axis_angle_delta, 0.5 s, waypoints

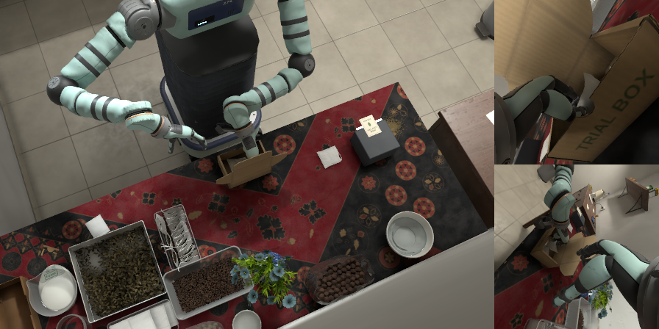R 477 -248 953, 34 0 -94, 25 96 9, 81, tips 13 -10 103, 18 89 104, 3 90 105. L 542 -41 769, 28 20 -94, -96 7 -27, 0, tips 12 -32 104, 18 -44 105, 4 -42 105. Base. Camera 1036 -356 2318, -30 17 -94, 41 91 4

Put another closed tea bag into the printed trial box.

right position: 0.0 0.0 0.0; rotation: 0.05 0.39 -0.92 0.2; thumb: 0.0 0.0 0.0; index: 0.0 0.0 0.0; middle: 0.0 0.0 0.0
left position: -0.1 0.1 0.1; rotation: -0.51 0.86 -0.01 0.5; gripper: 3.0; thumb: 0.0 1.8 0.1; index: 0.0 -2.0 0.2; middle: -0.1 -2.1 0.2
base: 0.0 0.0 0.0
